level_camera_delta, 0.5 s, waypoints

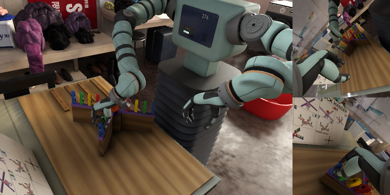R -115 536 602, -2 99 -17, -99 0 15, 8, tips 13 25 105, 13 54 106, 5 36 62. L 174 363 446, 0 100 1, 85 1 -53, 31, tips 12 -18 104, 18 -61 105, 4 -62 105. Base. Camera 703, 5 55 83, 100 -9 0

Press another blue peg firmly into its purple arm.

R501503500500500500492t501513496i502487497m500500497 L500500500t500500500i500501500m500500500 B500500500
